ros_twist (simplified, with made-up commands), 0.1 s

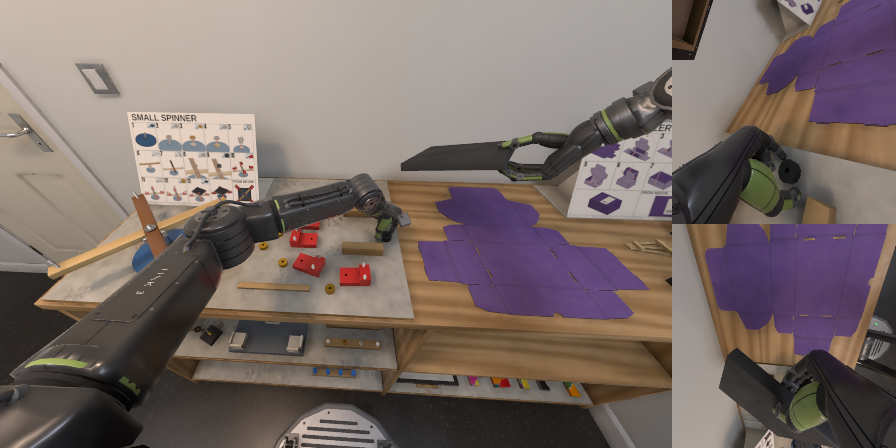R 583 -339 286, 60 76 -25, -16 -20 -97, 13, tips 13 31 124, 17 59 125, 3 58 125, -12 56 119, -27 60 109. L 578 -122 27, 0 0 -100, -71 71 0, 27, tips 15 -17 124, 15 -76 125, 7 -43 74, -10 -40 66, -21 -39 60. Base. Head 3 44. Camera 106 1 514, 72 4 -69, 5 -100 0

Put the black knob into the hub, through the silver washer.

right_twist: {linear: {x: 0.000, y: 0.000, z: 0.000}, angular: {x: 0.00, y: 0.00, z: 0.00}}
right_gripper: {position: 0.000}
right_thumb: {thumb_x: 0.000, thumb_y: 0.000, thumb_z: 0.000}
right_index: {index_x: 0.000, index_y: 0.000, index_z: 0.000}
right_middle: {middle_x: 0.000, middle_y: 0.000, middle_z: 0.000}
right_ring: {ring_x: 0.000, ring_y: 0.000, ring_z: 0.000}
right_little: {little_x: 0.000, little_y: 0.000, little_z: 0.000}
left_twist: {linear: {x: 0.000, y: 0.000, z: 0.000}, angular: {x: 0.00, y: 0.00, z: 0.00}}
left_gripper: {position: 0.026}
left_thumb: {thumb_x: 0.001, thumb_y: -0.021, thumb_z: 0.000}
left_index: {index_x: 0.000, index_y: 0.027, index_z: 0.000}
left_middle: {middle_x: 0.000, middle_y: 0.000, middle_z: 0.000}
left_ring: {ring_x: 0.000, ring_y: 0.000, ring_z: 0.000}
left_little: {little_x: 0.000, little_y: 0.000, little_z: 0.000}
cmd_vel: {linear: {x: 0.000, y: 0.000}, angular: {z: 0.00}}
head: {pan: 0.00, tilt: 0.00}
